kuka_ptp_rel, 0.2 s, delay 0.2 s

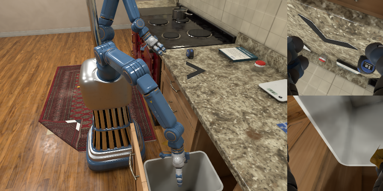R joints 67 58 6 63 -30 23 -108, 314 -740 722, 15 -30 -94, 44 87 -21, 115, tips 0 -72 115, 16 70 117, -16 70 117. L joints -33 19 8 140 -122 24 71, 377 -68 1026, 59 -37 -72, -1 88 -47, 76, tips 0 50 116, 15 -48 118, -15 -49 118. Torso joints 160. Camera 46 -1188 1548, 15 78 -61, 98 -20 -1

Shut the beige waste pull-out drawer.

R: PTP_REL {A1 -0.26, A2 0.19, A3 -0.71, A4 -0.36, A5 -0.46, A6 -0.63, A7 0.21}
L: GRIP(75.3)
